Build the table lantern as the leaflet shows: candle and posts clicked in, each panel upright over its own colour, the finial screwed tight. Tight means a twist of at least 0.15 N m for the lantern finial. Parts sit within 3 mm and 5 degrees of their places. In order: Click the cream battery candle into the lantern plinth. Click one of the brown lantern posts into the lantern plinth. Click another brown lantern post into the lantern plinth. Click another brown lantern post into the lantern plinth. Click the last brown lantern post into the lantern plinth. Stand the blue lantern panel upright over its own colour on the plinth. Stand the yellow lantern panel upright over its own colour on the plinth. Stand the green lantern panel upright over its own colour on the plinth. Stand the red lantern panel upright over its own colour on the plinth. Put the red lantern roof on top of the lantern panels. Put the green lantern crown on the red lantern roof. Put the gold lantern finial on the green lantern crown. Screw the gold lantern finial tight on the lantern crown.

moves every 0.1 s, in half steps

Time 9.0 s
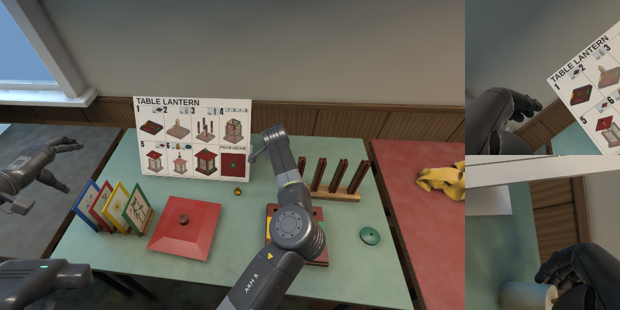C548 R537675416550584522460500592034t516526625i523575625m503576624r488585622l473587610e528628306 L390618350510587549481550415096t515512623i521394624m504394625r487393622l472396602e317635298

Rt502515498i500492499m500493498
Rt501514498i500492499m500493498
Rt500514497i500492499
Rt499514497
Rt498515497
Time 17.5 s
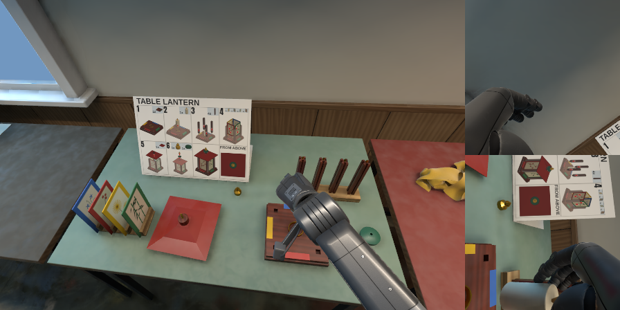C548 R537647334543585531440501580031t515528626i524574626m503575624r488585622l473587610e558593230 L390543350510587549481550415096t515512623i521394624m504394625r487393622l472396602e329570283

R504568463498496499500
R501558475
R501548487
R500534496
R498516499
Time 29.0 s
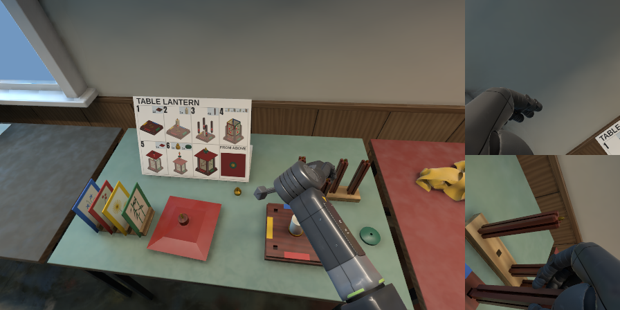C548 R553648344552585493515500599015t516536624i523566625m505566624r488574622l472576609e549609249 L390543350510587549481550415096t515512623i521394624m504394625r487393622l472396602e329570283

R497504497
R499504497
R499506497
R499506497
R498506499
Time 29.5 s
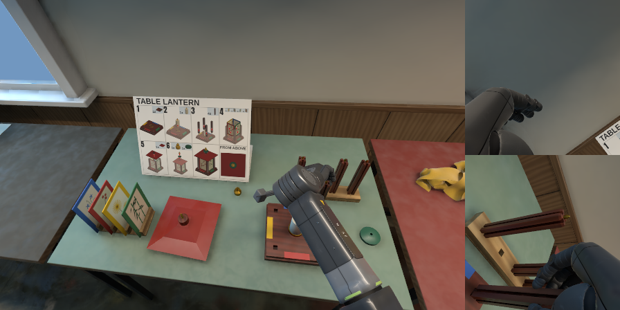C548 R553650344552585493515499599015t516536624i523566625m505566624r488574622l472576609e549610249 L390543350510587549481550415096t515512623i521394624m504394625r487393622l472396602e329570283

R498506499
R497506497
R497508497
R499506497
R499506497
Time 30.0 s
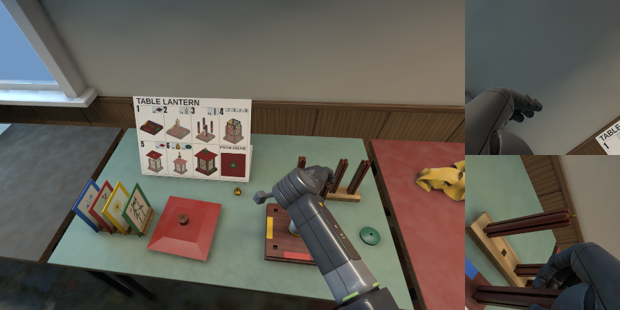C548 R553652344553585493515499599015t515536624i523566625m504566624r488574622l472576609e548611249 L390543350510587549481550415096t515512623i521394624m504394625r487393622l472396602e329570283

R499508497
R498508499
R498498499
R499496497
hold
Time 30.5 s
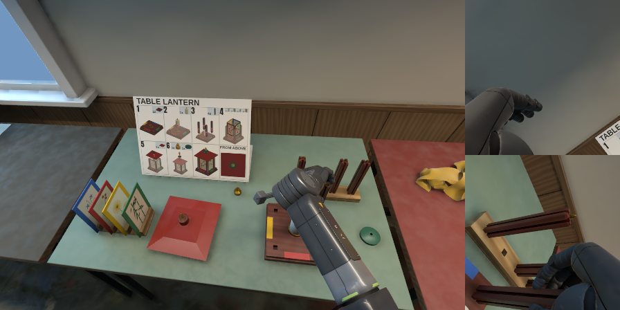C548 R553653344552585493515499599015t515536624i523565625m504566623r488574622l472576609e548611249 L390543350510587549481550415096t515512623i521394624m504394625r487393622l472396602e330570284

hold
hold
hold
hold
R499496497
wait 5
R496494499
hold
hold
R499494497
hold
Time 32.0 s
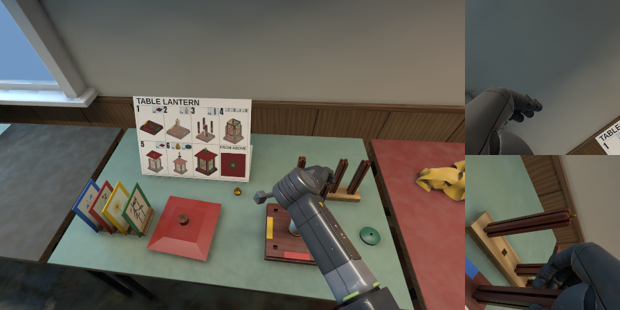C548 R553652344552585493515499599015t515536624i523566625m505566624r488574622l472576609e549610249 L390543350510587549481550415096t515512623i521394624m504394625r487393622l472396602e329570283

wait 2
Rt500509497i500496499m500496498
Rt499500500i500500501m500499500
Rt500499500i500501500m500501500r500501500l500501500
R496492499t500498500i500501500m500502500r500502500l500502500
R487480499t500498500i500502500m500502500r500503500l500503500
R476464501t500498500i500503500m500503500r500504500l500504500
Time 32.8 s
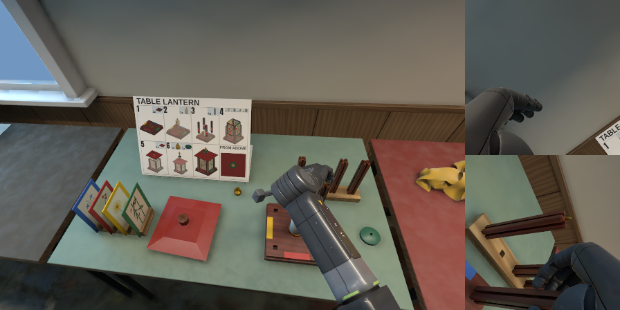C548 R552650345553585493515499599020t515533624i524568625m505568624r488576622l472578609e549610249 L390543350510587549481550415096t515512623i521394624m504394625r487393622l472396602e329570283

R468448509t500489500i499507500m500507501r500506500l500506500
R466440521t500489500i498505500m500505501r500503500l500504500
R470440548500498500500t500490500i498503500r500500499l500501500
R480446572m500500501r500497500l500497500
R485454580500498500500r500496500l500496500
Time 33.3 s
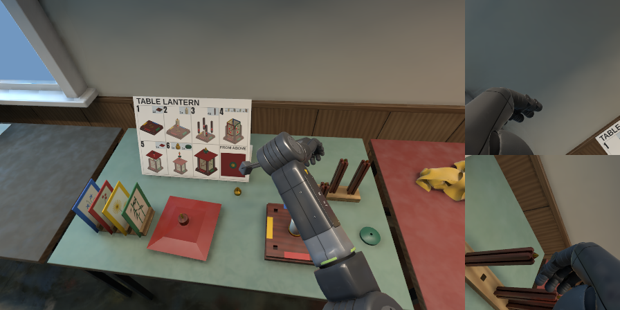C548 R545635357552585493514499599037t515521624i521573625m504574625r488578621l472581609e542611262 L390543350510587549481550415096t515512623i521394624m504394625r487393622l472396602e329570283

R489464575500496500500r500496500l500495500
R494480564r500497500l500496500
R496496548r500498500l500497500
R496512526
R497522507
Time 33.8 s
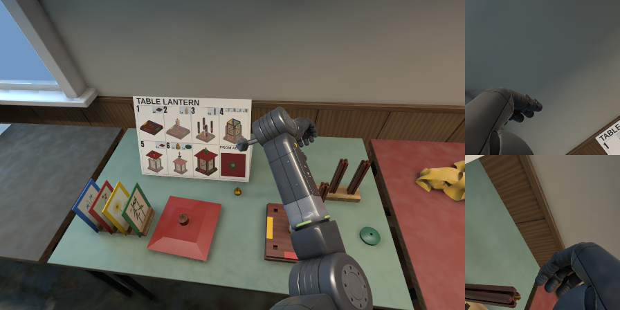C548 R544634371552585494513500599038t515521624i521573625m504573626r488574622l472576609e533611276 L390543350510587549481550415096t515512623i521394624m504394625r487393622l472396602e329570283

R499518497
hold
hold
hold
R498516499
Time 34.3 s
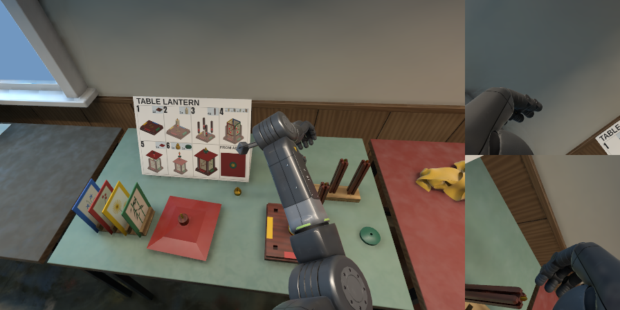C548 R544636371552585494513499599038t515521624i521573625m504573626r488574622l472576609e533612275 L390543350510587549481550415096t515512623i521394624m504394625r487393622l472396602e329570283

R498538499
R499552497
R499556497499498502500
R498554499
R498544499500500500500
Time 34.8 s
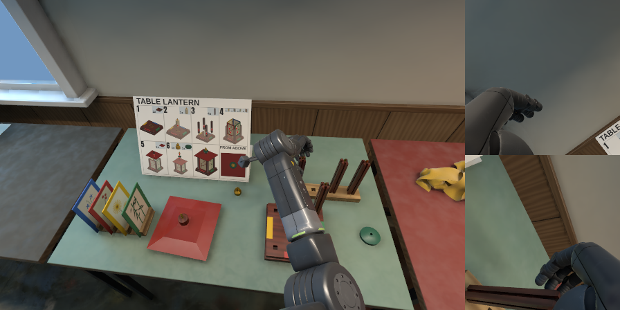C548 R544651371552585494512500599038t515521624i521573625m504573626r488574622l472576609e531616273 L390543350510587549481550415096t515512623i521394624m504394625r487393622l472396602e329570283

R498532499
R498520499
R499510497
hold
hold
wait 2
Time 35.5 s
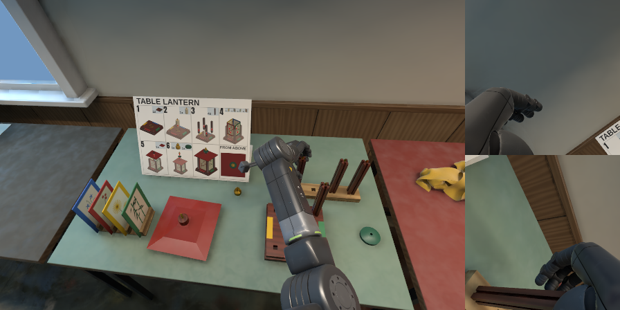C548 R544655371552585494512500599038t515521624i521573625m504573626r488574622l472576609e530618273 L390543350510587549481550415096t515512623i521394624m504394625r487393622l472396602e329570283

Rt501507500i500496501m499495500
Rt500510501i501496501m499494500
Rt501515498i501491498m500492497
Rt502516497i501491498m500492497
Rt503518495i500491498m500492497
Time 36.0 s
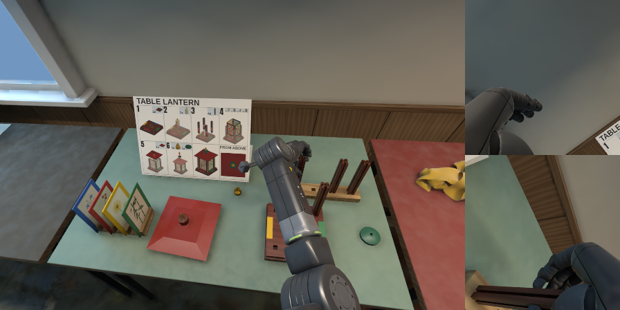C548 R544655371552585494512500599016t517534623i523566625m504565624r488574622l472576609e530618273 L390543350510587549481550415096t515512623i521394624m504394625r487393622l472396602e329570283

Rt502517495i499492498m500492497
Rt501517495
Rt500517494
Rt499517494
hold
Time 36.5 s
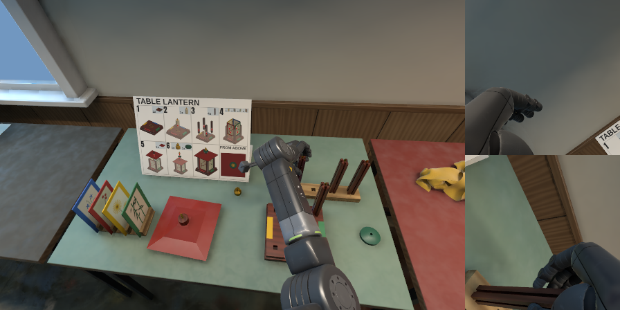C548 R544655371552585494512500599015t516536624i522566625m503565624r488574622l472576609e530618273 L390543350510587549481550415096t515512623i521394624m504394625r487393622l472396602e329570283

Rt500517494
hold
R499494497
R497478497
R496458494
R484446481500500500500
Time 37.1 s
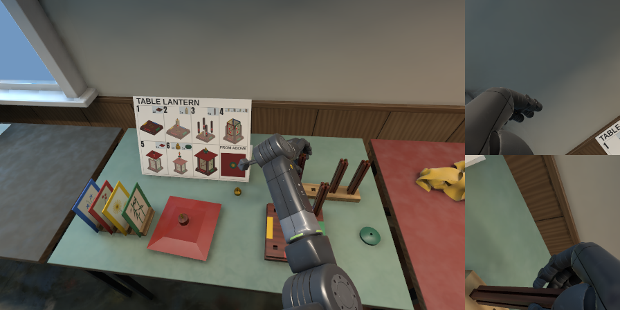C548 R544651371552585494512500599015t516536624i522566625m503565624r488574622l472576609e531617273 L390543350510587549481550415096t515512623i521394624m504394625r487393622l472396602e329570283

R467446463
R450456443e525494476
R440466431497500501500
R437480427
R442488434
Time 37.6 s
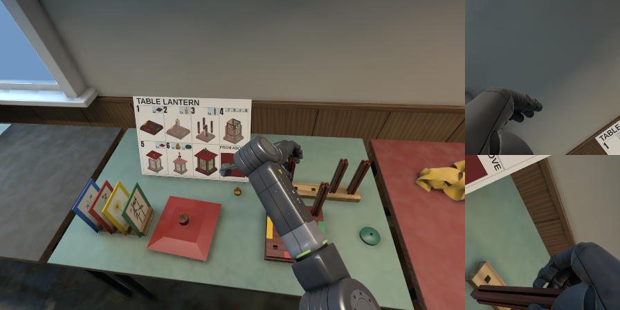C548 R531641356551585494512500599015t516536624i522566625m503565624r488574622l472576609e536616266 L390543350510587549481550415096t515512623i521394624m504394625r487393622l472396602e329570283

R454504447499500502500
R466516461
R479526477
R490526492
R499516497
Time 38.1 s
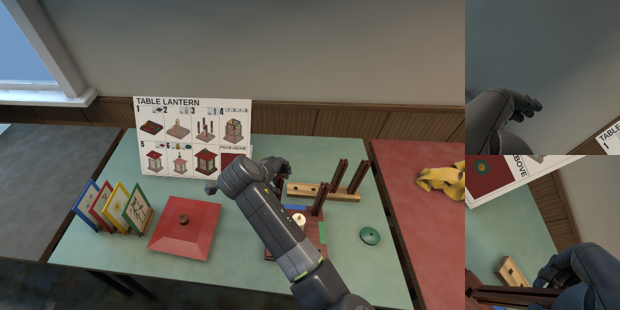C548 R524646348551586493512501599015t516536624i522566625m503565624r488574622l472576609e537619261 L390543350510587549481550415096t515512623i521394624m504394625r487393622l472396602e330570283

R499504497498500499500
hold
hold
hold
R498500499503494499500
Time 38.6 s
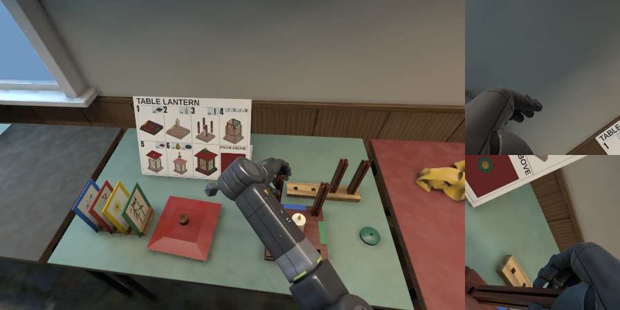C548 R524647348551586493511501599015t516536624i522566625m503565624r488574622l472576609e537619261 L390543350510587549481550415096t515512623i521394624m504394625r487393622l472396602e330570283

R497504497505488498500
R498504495
R497504497
R498506499
R496508499
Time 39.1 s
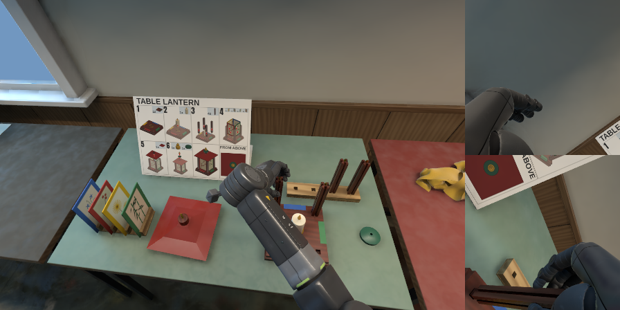C548 R524649348552585497506499600015t516536624i522566625m503565624r488574622l472576609e538620259 L390543350510587549481550415096t515512623i521394624m504394625r487393622l472396602e330570283

R497506497
R499506497
R499506497
R499508497
R498506499
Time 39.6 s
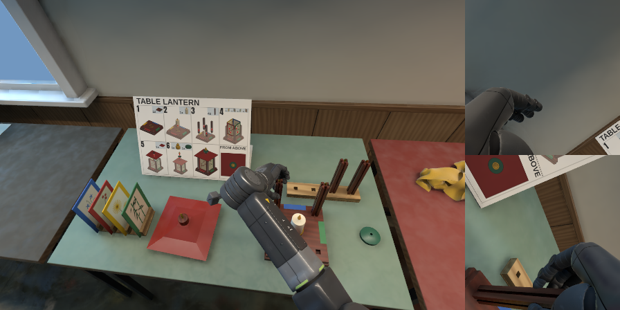C548 R524652348552585497506500600015t516536624i522566625m503565624r488574622l472576609e538620258 L390543350510587549481550415096t515512623i521394624m504394625r487393622l472396602e330570283

R498504499
R497504497
R499506497
R499508497
R499496497500500500500
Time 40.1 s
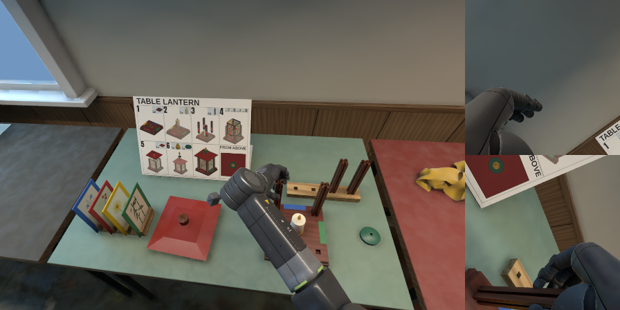C548 R524653348552585498506499600015t515536624i522566625m503565624r488574622l472576609e538621258 L390543350510587549481550415096t515512623i521394624m504394625r487393622l472396602e330570284

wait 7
R497496497
hold
hold
hold
hold
hold
R497494497
hold
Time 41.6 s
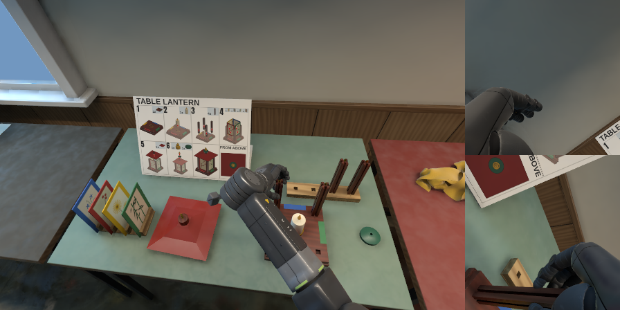C548 R524652348552585497506499600015t516536624i522566625m503566624r488574622l472576609e538621258 L390543350510587549481550415096t515512623i521394624m504394625r487393622l472396602e329570283

R498494499
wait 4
Rt500508498i500496499m500496499
Rt500501500i500500501m500499500
Rt500499500i500501500m500501500r500501500l500501500
R494492498t500499500i500502500m500502500r500502500l500502500
R486478497t500499499i500502499m500502499r500503500l500503500
R477460497t500498500i500503500m500503500r500504500l500504500
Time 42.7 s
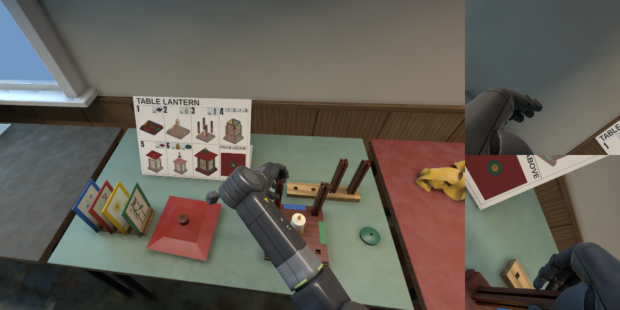C548 R522650348552585498506499600019t516534624i522568625m503568624r488576622l472578609e538620259 L390543350510587549481550415096t515512623i521394624m504394625r487393622l472396602e329570283

R476438501t500489500i500507500m500507500r500506500l500506500
R485424505t499488500i499505500m501507501r500504500l500504500
R523424512i499502500m501504501r500501500l500501500
R567434516499502497500t500495500m501500501r500497500l500497500
R591448519r500496500l500496500
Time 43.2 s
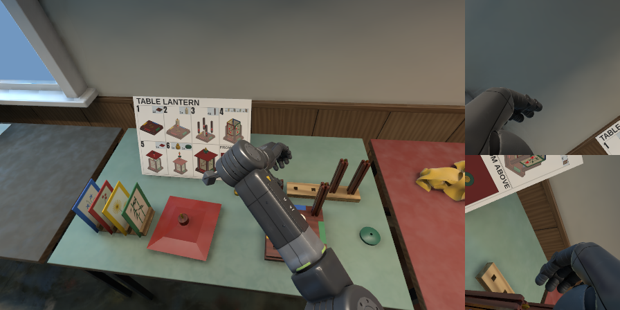C548 R526633351553585497507499600037t515522624i521573625m504574625r488580622l472582609e539615264 L390543350511587549481550415096t515512623i521394624m504394625r487393622l472396602e330570283

R601460521501502498500r500495500l500496500
R604472520501504498500r500496500l500496500
R604482520r500497500
R605488523501502498500
R606494521501502498500
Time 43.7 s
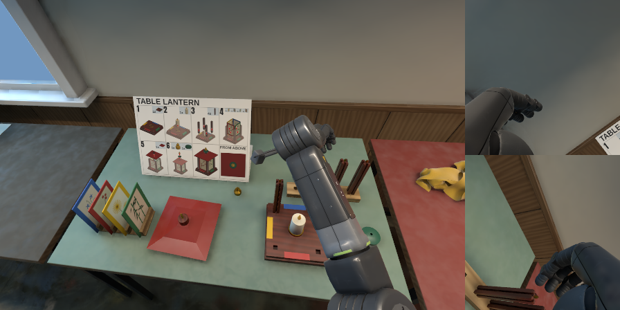C548 R554627357553584495509500600037t515521624i521573625m504573625r488574622l472576609e544607263 L390543350510587549481550415096t515512623i521394624m504394625r487393622l472396602e329570283

R608496522501502498500
R604496520501502498500
R598498520501502496500
R588506518501502496500
R566520513
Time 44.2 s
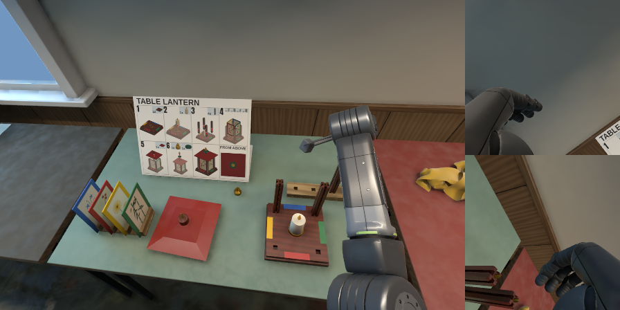C548 R582627363554584493512500599037t515521624i521573625m504573625r488574622l472576609e544602267 L390543350510587549481550415096t515512623i521394624m504394625r487393622l472396602e329570283

R541532510
R519538506
R504532500
R497518497
hold
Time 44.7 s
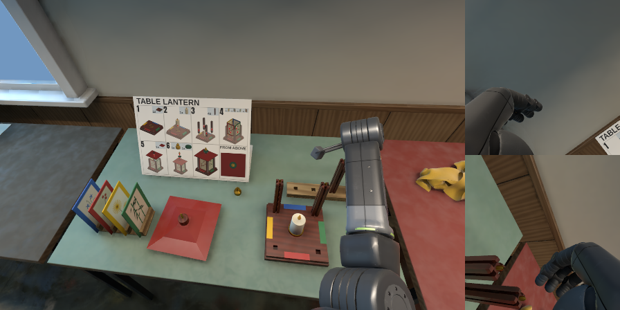C548 R588636365555584494512500599037t515521624i521573625m504573625r488574622l472576609e542604269 L390543350510587549481550415096t515512623i521394624m504394625r487393622l472396602e329570283

hold
hold
hold
R498516499
R498536499500502500500
R499552497
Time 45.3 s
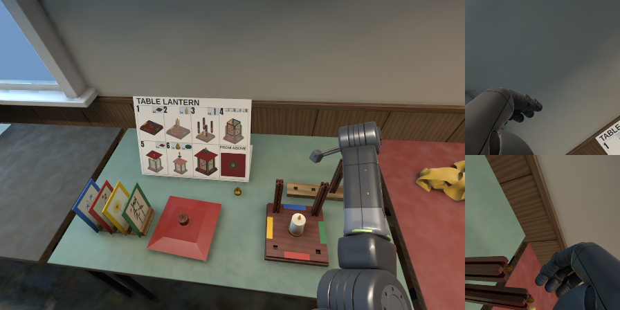C548 R588640365555584494512500599037t515521624i521573625m504573625r488574622l472576609e541605269 L390543350510587549481550415096t515512623i521394624m504394625r487393622l472396602e329570283

R499558497
R497554497
R496544499500500500500
R499532497
R499522497
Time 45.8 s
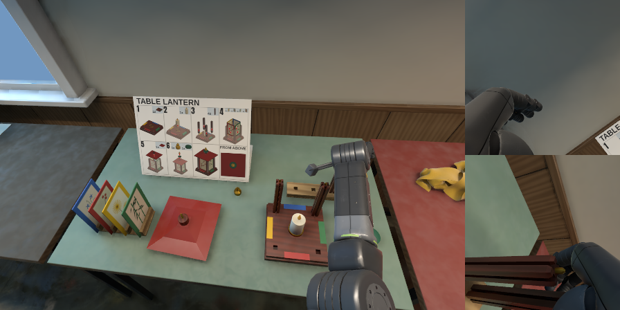C548 R588654365554584493513500599037t515521624i521573625m504573625r488574622l472576609e538610270 L390543350510587549481550415096t515512623i521394624m504394625r487393622l472396602e329570283

hold
R499500497
hold
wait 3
Rt500509501i501496501m499496501
Rt501514498i501491498m500492497
